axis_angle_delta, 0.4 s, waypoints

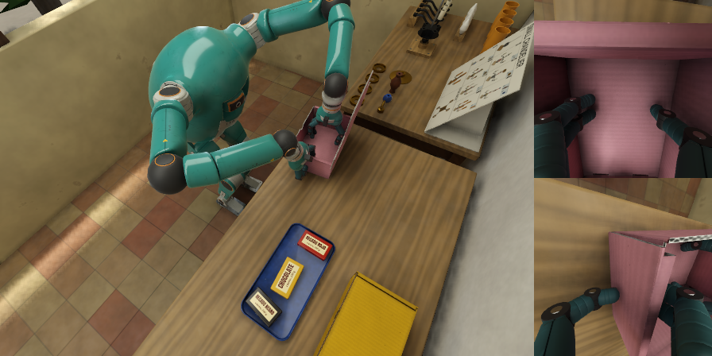R 519 -105 31, 14 45 -88, -14 89 43, 9, tips 0 -13 128, 12 13 131, -12 13 131. L 516 47 19, -1 0 -100, 100 5 -1, 75, tips 0 47 146, 12 -46 147, -12 -46 147. Base. Camera 715 -604 785, -32 43 -84, 85 52 -6

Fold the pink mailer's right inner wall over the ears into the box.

right position: 0.0 0.1 -1.4; rotation: -0.97 0.26 0.03 1.8; gripper: 0.0; thumb: 0.0 0.9 -0.4; index: 0.0 -0.9 -0.5; middle: 0.0 -1.0 -0.7
left position: 0.0 0.1 -1.0; rotation: 0.91 -0.38 -0.16 0.4; gripper: 6.0; thumb: 0.0 -0.1 0.0; index: 0.0 0.2 0.0; middle: 0.0 0.3 0.1
base: 0.0 0.0 0.0
